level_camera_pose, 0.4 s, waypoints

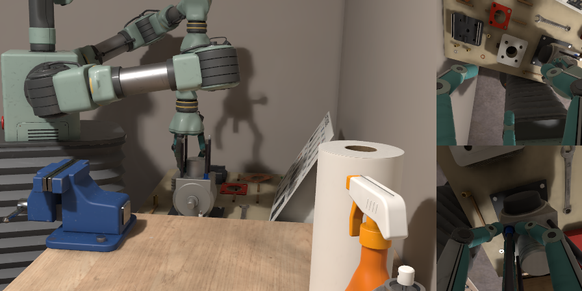R -79 352 1404, 0 100 0, 64 0 -77, 21, tips 0 -19 146, 16 10 147, -16 10 147. L -62 146 1579, 1 100 1, 65 0 -76, 102, tips 0 59 147, 51 -29 146, -51 -30 146. Base. Camera 494, 1 21 98, 100 -3 0
R480588601500600500564500423021t500500500i500500500m500500500 L485537645501600501565500424102t500500500i500500500m500500500 B500500500

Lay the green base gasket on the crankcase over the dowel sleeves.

R480583601500600500564500423022m500500499 L484537645500600501565500424102
